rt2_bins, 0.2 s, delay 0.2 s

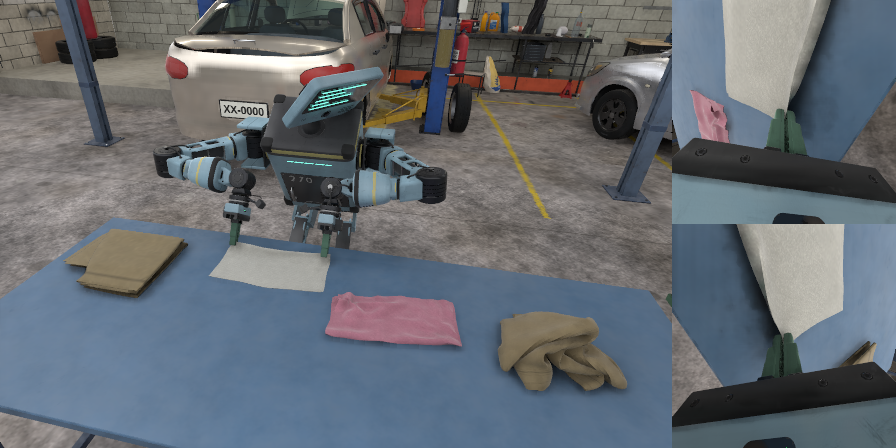R 513 -173 844, 56 0 -83, 83 -1 56, 2. L 513 134 845, 57 0 -82, -82 0 -57, 2. Base. Camera 1553 362 1588, -85 -16 -51, -20 98 2

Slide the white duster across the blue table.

0 126 128 130 129 128 128 193 126 128 129 128 128 128 196 128 128 128
